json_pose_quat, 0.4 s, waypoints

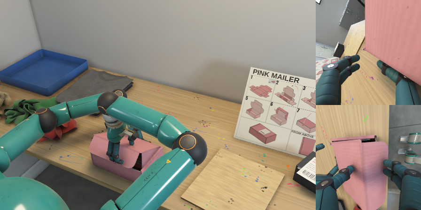R 468 -42 132, 19 0 -98, -98 -1 -19, 67, tips 0 -42 146, 12 42 146, -12 42 146. L 626 -72 71, -17 -85 -49, -39 52 -76, 39, tips 0 29 146, 12 -28 147, -12 -28 146. Base. Camera -228 -644 954, 69 45 -57, 52 -85 -4
{"right": {"position": [0.468, -0.042, 0.132], "rotation": [0.067, -0.706, 0.702, -0.068], "gripper": 0.067, "thumb": [0.000, -0.042, 0.146], "index": [0.012, 0.042, 0.146], "middle": [-0.012, 0.042, 0.146]}, "left": {"position": [0.626, -0.072, 0.071], "rotation": [0.175, 0.131, -0.853, 0.474], "gripper": 0.039, "thumb": [0.000, 0.029, 0.146], "index": [0.012, -0.028, 0.147], "middle": [-0.012, -0.028, 0.146]}, "base": [0.000, 0.000, 0.000]}

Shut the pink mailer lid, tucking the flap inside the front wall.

{"right": {"position": [0.482, -0.042, 0.129], "rotation": [0.093, -0.703, 0.698, -0.096], "gripper": 0.065, "index": [0.012, 0.041, 0.147], "middle": [-0.012, 0.041, 0.147]}, "left": {"position": [0.627, -0.071, 0.070], "rotation": [0.173, 0.130, -0.854, 0.472], "gripper": 0.041, "thumb": [0.000, 0.029, 0.145]}, "base": [0.001, 0.000, 0.000]}
